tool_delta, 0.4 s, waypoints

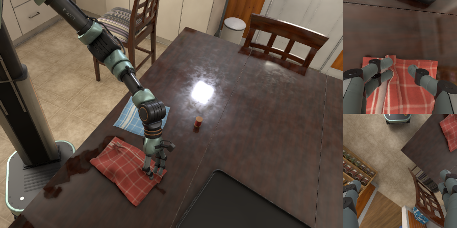R -427 364 233, 0 100 0, 94 0 34, 126, tips 0 -75 146, 12 74 147, -12 74 147. L 31 852 466, 11 87 -49, -55 -36 -75, 25, tips 0 22 146, 12 -20 147, -12 -20 147. Camera 1812, 8 75 66, 99 -11 0

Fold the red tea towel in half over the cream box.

R501500500500500500500 L498517466499493521561t500534500i500465500m500465500
